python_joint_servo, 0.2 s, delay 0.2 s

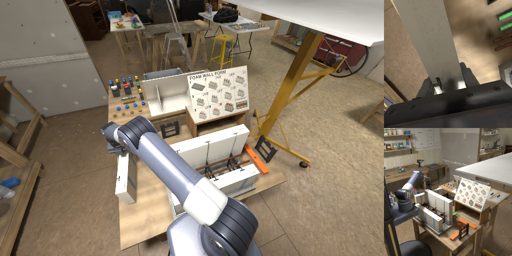R joints -30 77 40 0 63 37, 610 321 157, 1 0 -100, -12 -99 0, 52. Torso joints 574. Base. Head -20 47. Camera 17 127 920, 64 -24 -73, -35 -94 0
arm.servo_j([-0.527, 1.343, 0.700, 0.000, 1.091, 0.651])
arm.gripper.move(0.052)
torso.move(0.574)
base.move(0.000, 0.000, 0.000)
head.move(-0.355, 0.819)

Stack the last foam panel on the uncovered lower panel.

arm.servo_j([-0.521, 1.155, 0.784, -0.002, 1.197, 0.766])
arm.gripper.move(0.051)
